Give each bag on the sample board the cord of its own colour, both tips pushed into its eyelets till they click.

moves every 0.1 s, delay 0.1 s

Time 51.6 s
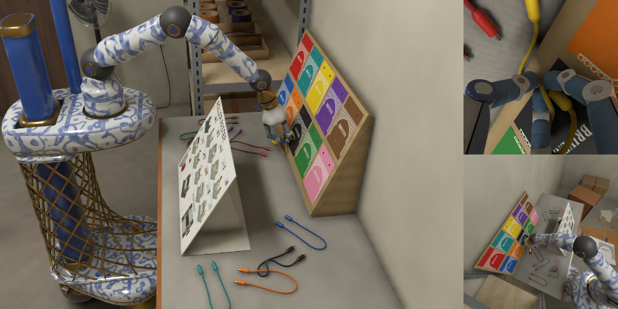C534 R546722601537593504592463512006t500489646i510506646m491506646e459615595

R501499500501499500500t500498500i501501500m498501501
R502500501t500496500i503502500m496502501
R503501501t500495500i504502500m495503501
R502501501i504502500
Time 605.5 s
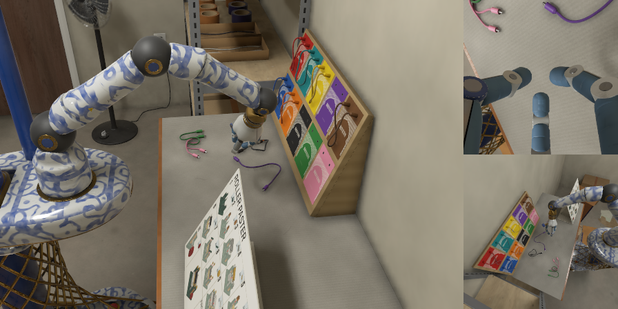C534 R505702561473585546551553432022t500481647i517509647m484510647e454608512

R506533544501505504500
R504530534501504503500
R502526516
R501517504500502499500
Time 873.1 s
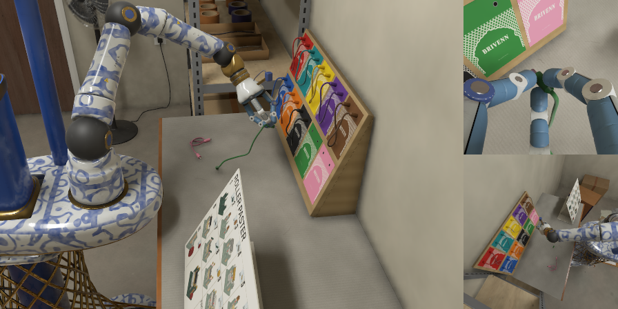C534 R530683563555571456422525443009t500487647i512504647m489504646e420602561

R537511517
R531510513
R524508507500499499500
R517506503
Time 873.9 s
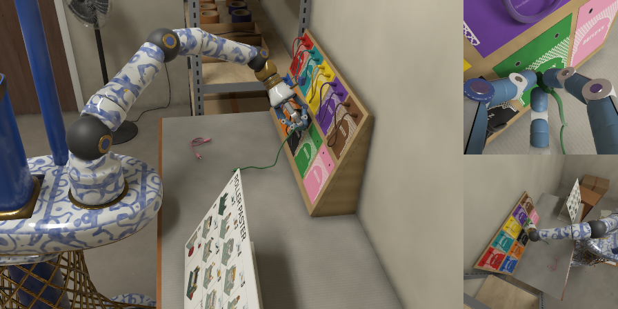C534 R554690571554571455421525443009t500487647i512504647m489504646e444619562

hold
hold
hold
hold
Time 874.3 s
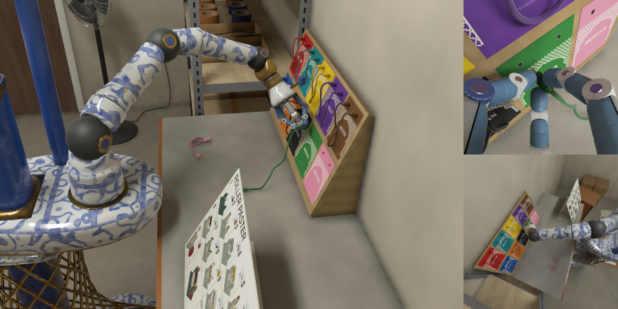C534 R554690572555571456422525443009t500487647i512504647m489504646e444619562

hold
hold
hold
hold
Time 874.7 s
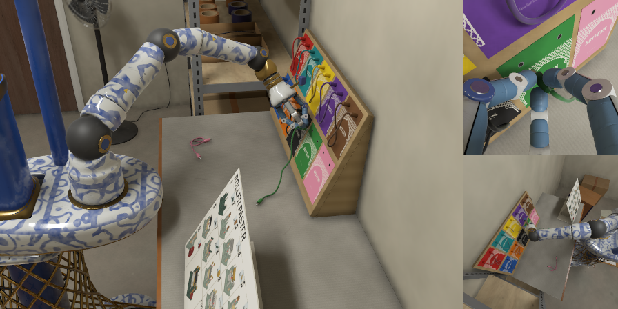C534 R554690572555571456422525443009t500487647i512504647m489504646e444619562

hold
hold
hold
hold
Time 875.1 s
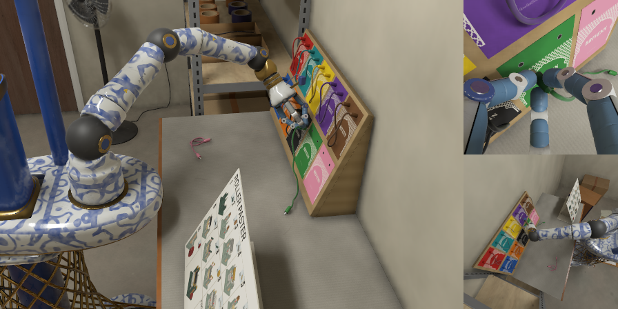C534 R554690572555571456422525443009t500487647i512504647m489504646e444619562

hold
hold
hold
hold
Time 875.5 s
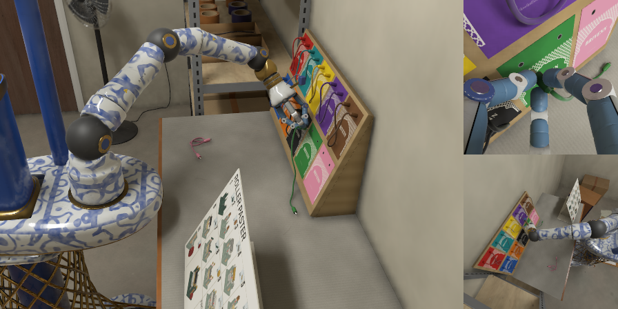C534 R554690572555571456422525443009t500487647i512504647m489504646e444619562

R497503498499501501500
R499506498499502502500
R500507496498502503500
R499507493498502503500
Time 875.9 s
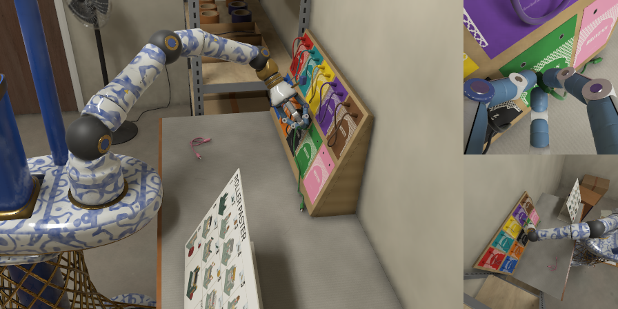C534 R555691573554572456421524444009t500487647i512504647m489504646e446621562

hold
R494506490498501501500
hold
R493506490
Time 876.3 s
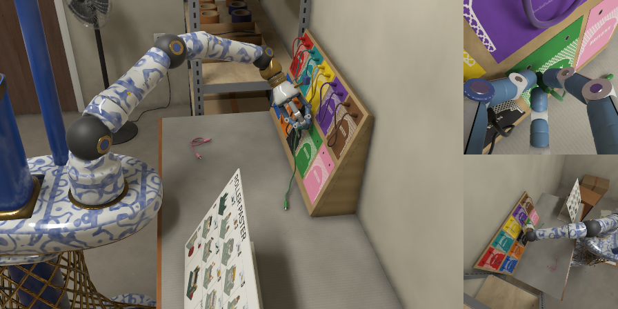C534 R557691574552572455420523444009t500487647i512504647m489504646e448623561

hold
hold
hold
hold
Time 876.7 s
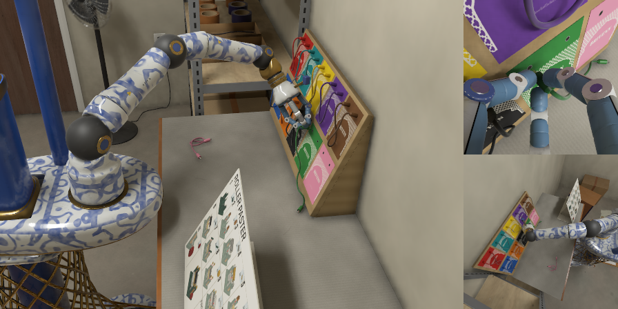C534 R557691574553572455421523444009t500487647i512504647m489504646e448623561

hold
hold
R492507489
hold
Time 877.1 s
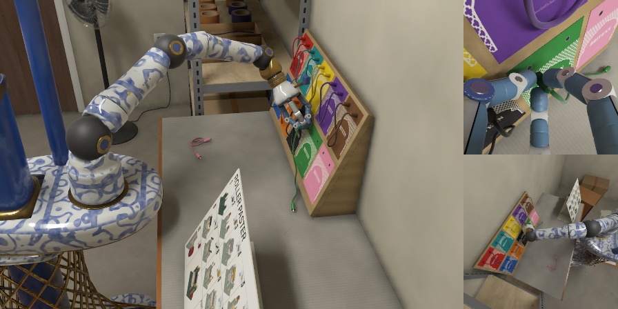C534 R557691574553572455421523444009t500487647i512504647m489504646e448623561

hold
hold
hold
hold
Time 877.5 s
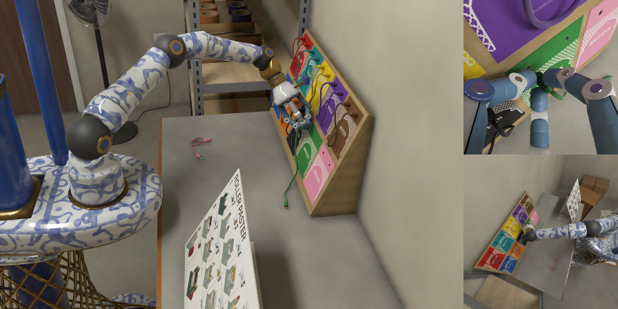C534 R557691574553572455420523444009t500487647i512504647m489504646e448623561

hold
hold
hold
hold
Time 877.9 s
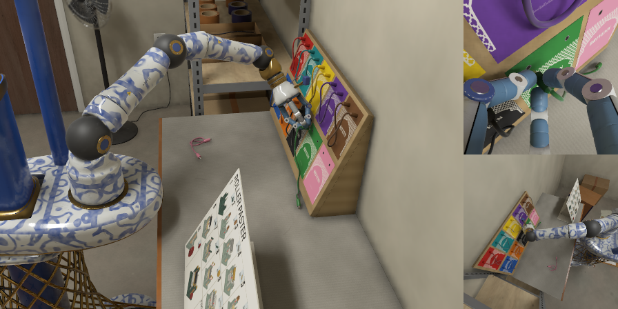C534 R557691574553572455420523444009t500487647i512504647m489504646e448623561

hold
hold
hold
hold
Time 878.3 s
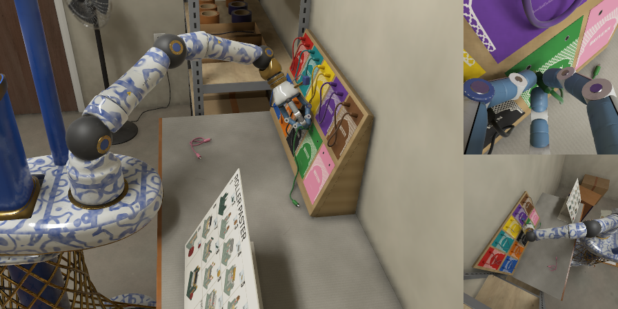C534 R557691574553572455420523444009t500487647i512504647m489504646e448623561

hold
hold
hold
hold
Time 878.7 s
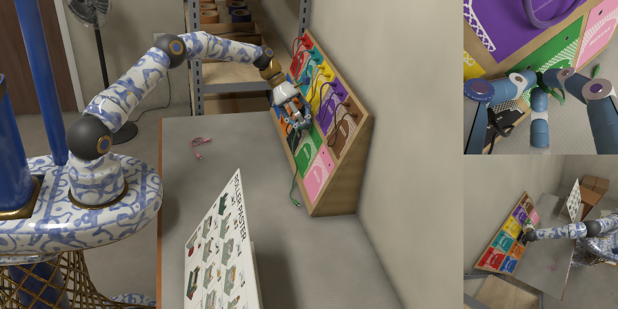C534 R557691574553572455420523444009t500487647i512504647m489504646e448623561

hold
hold
hold
hold
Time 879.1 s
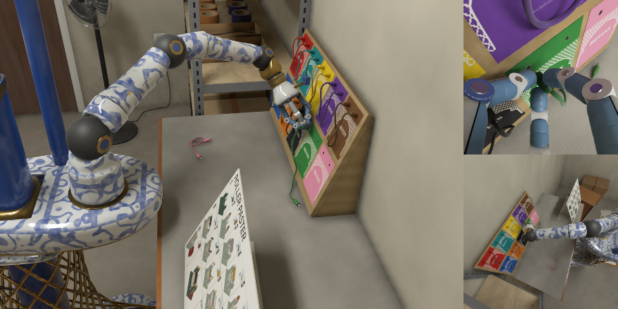C534 R557691574553572455420523444009t500487647i512504647m489504646e448623561

hold
hold
R493506489
hold
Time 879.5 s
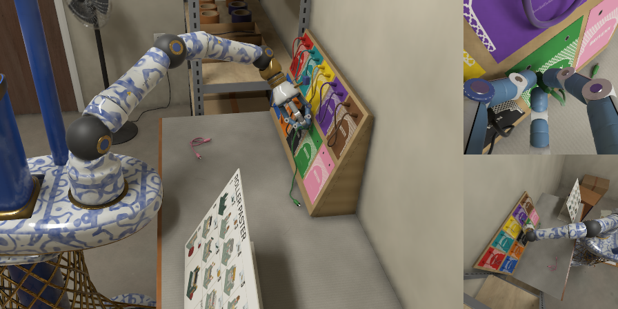C534 R557691574553572455420523444009t500487647i512504647m489504646e448623561

hold
hold
hold
hold
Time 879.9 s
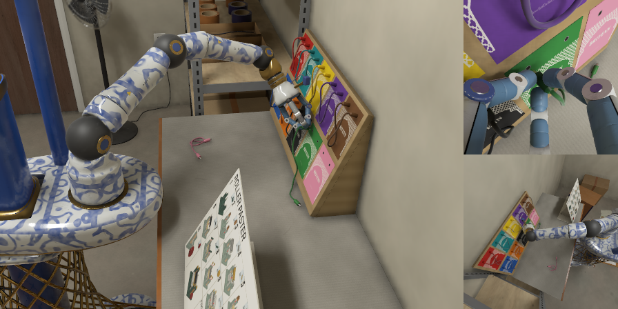C534 R557691573553572455420523444009t500487647i512504647m489504646e448623561

hold
hold
hold
hold
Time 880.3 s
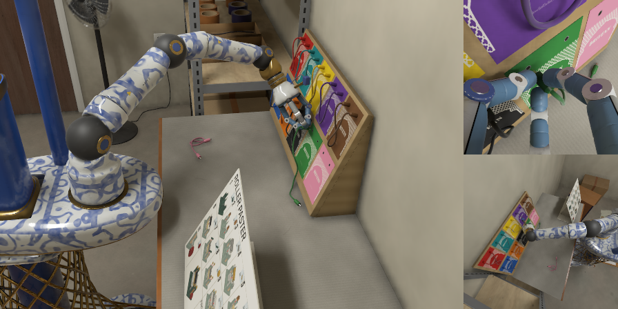C534 R557691573553572455420523444009t500487647i512504647m489504646e448623561

hold
hold
hold
R492507490
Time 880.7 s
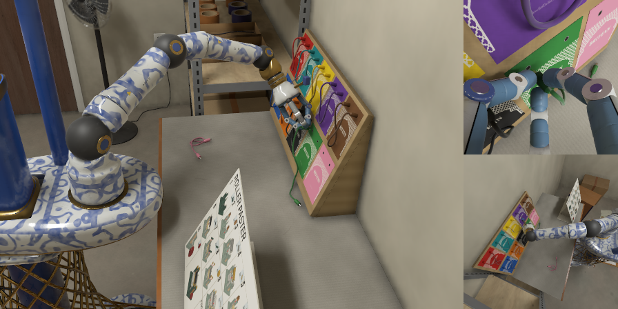C534 R557691573553572455420523444009t500487647i512504647m489504646e448623561

hold
R493506490
hold
hold
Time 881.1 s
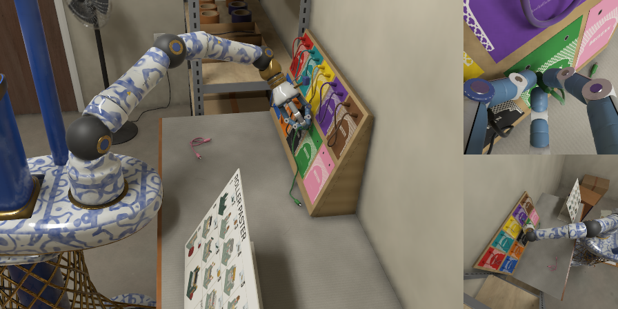C534 R557691573553572455420523444009t500487647i512504647m489504646e448623561

hold
hold
hold
hold
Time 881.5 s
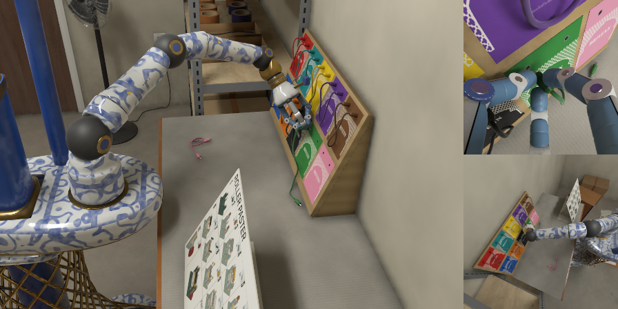C534 R557691573552572455420523444009t500487647i512504647m489504646e448623561

hold
hold
R493508489497503503500
R494509487497503504500
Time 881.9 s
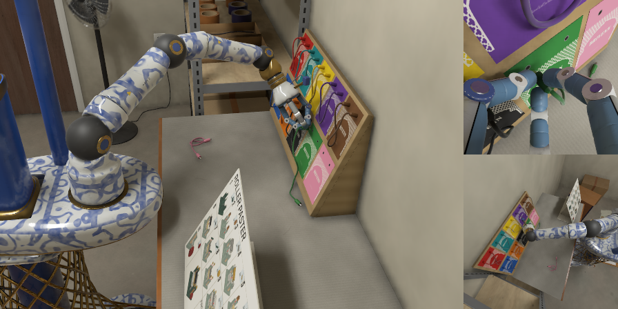C534 R557691573552572455420523444009t500487647i512504647m489504646e448623561

R494512486
R493513486498502503500
R493512486
R492512484
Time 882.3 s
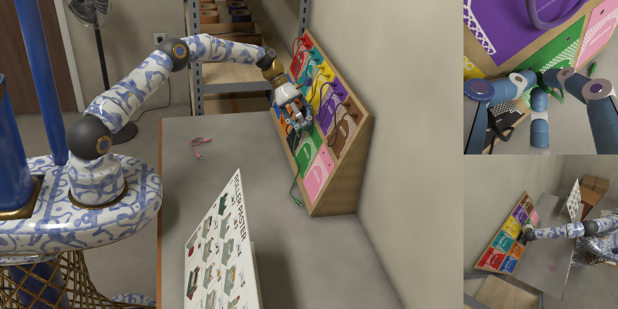C534 R558692573550573454419521445009t500487647i512504647m489504646e451626561

R492512484497502502500
R492512485
hold
hold
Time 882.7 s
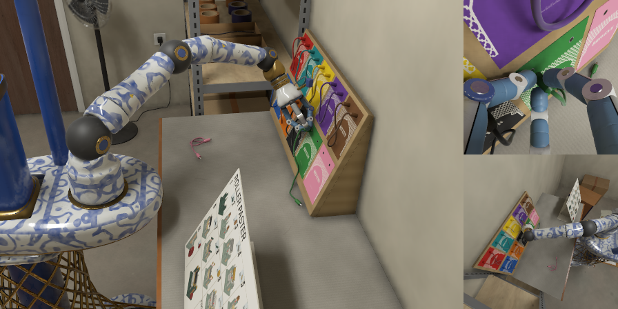C534 R559693573550573454419520444009t500487647i512505647m490504646e452627560

hold
hold
R491512483
R492513482
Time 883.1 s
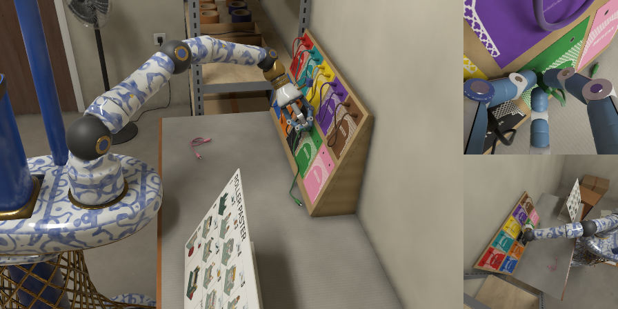C534 R559693574550573454419521444009t500487647i512505647m490504646e452627560

R492513483497503503500
R492513483
hold
R491514480
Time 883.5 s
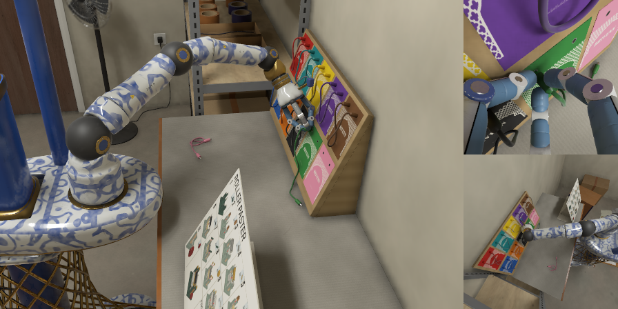C534 R559693574550573454419520445009t500487647i512506647m490505646e453628560

hold
R491514480
hold
hold
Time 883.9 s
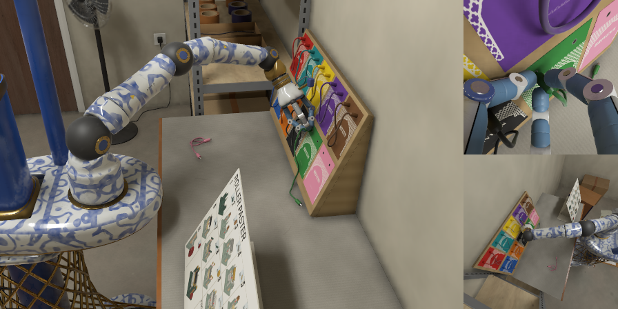C534 R560693574550573454419521445009t500487646i512506647m490505646e453628560

hold
Ri496499498m504499498
R490515480i499500500m501500500
Rt500499500i501500500m499500500
Rt500498500i501501500m499501500
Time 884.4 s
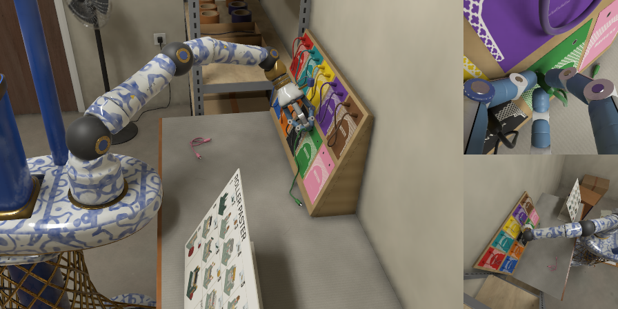C534 R560693574550573454419521445010t500487646i513507647m489506647e453628560

Rt500496500i502501499m498501499
Rt500495501i502501500m498501500
Rt500493501i503502500m497502500
Rt500492502
